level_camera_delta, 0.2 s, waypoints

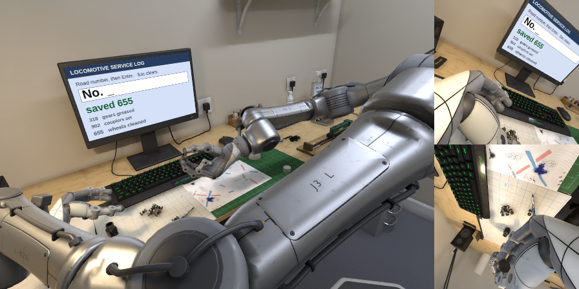R -112 314 572, -91 -35 -21, -33 93 -14, 17, tips 15 29 134, 26 62 135, 7 63 135, -11 47 61. L -290 356 456, 65 40 64, 71 -3 -70, 57, tips 12 -11 134, 26 -85 136, 7 -85 135, -11 -44 71. Camera 505, -3 44 90, 100 8 0

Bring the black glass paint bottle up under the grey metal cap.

R500500500500500500486t499511498i499496499m500495498r500500500 L468531479500483503496t500497500i500504500m500503500r500500499
